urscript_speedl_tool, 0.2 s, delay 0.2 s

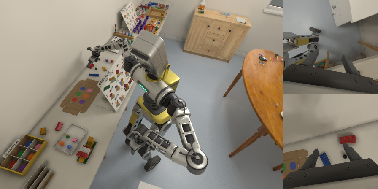R -410 1028 1287, -49 87 2, 26 13 96, 79. L 72 945 414, 0 100 0, -75 0 -66, 74. Base. Camera 1892, 7 74 67, 100 -10 0

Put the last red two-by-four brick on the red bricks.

speedl(in_tool([0.005, 0.025, 0.010, -0.06, 0.07, 0.04]), a=5) # right
rq_move(71) # right
speedl(in_tool([0.000, 0.000, 0.000, 0.00, 0.00, 0.00]), a=5) # left
rq_move(82) # left
set_base([0.000, 0.000, 0.00])
